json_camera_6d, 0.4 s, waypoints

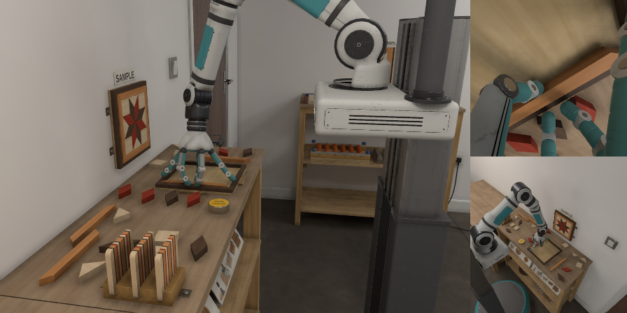R -122 73 1221, -5 100 5, -18 4 -98, 30, tips 0 -24 147, 110 -36 132, 13 19 146, -13 18 147, -109 -35 132. Base. Camera 465, 0 -95 -30
{"arm": {"position": [-0.122, 0.073, 1.221], "rotation": [0.982, 0.055, -0.178, -0.181, 0.042, -0.983], "gripper": 0.030, "thumb": [0.000, -0.024, 0.147], "index": [0.110, -0.036, 0.132], "middle": [0.013, 0.019, 0.146], "ring": [-0.013, 0.018, 0.147], "little": [-0.109, -0.035, 0.132]}, "base": [0.000, 0.000, 0.000]}

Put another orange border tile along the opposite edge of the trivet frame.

{"arm": {"position": [-0.121, 0.065, 1.223], "rotation": [0.984, 0.049, -0.174, -0.178, 0.101, -0.979], "gripper": 0.030, "thumb": [0.000, -0.022, 0.147], "index": [0.114, -0.037, 0.128], "middle": [0.014, 0.018, 0.147], "ring": [-0.014, 0.019, 0.147], "little": [-0.113, -0.036, 0.129]}, "base": [0.000, 0.000, 0.000]}
